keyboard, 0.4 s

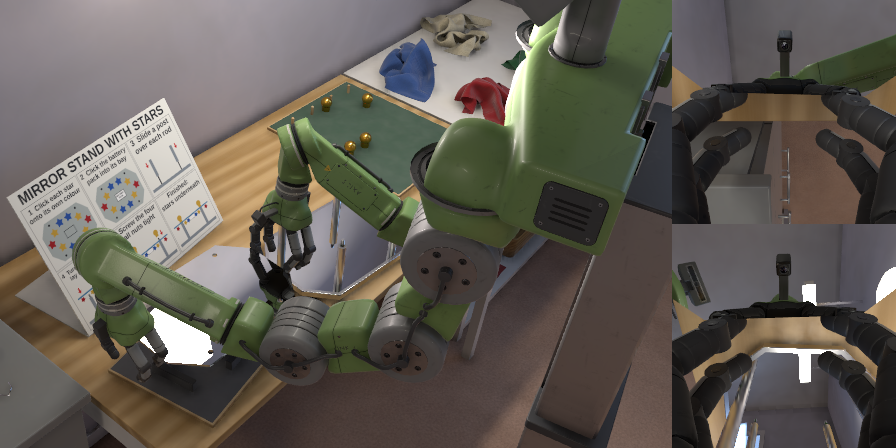R -24 1055 1162, -11 99 -11, -76 -1 65, 52, tips 18 -34 147, 18 34 147, -18 34 147, -18 -34 147. L -248 1055 897, 8 99 12, 77 2 -64, 52, tips 18 34 146, 18 -34 147, -18 -33 147, -18 34 147. Base. Camera 1172, 5 64 77, 100 -8 0

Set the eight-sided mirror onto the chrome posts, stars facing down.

R> d3 r41 w4 x1 L> d3 r43 w5 k1 thumb 1 0 1
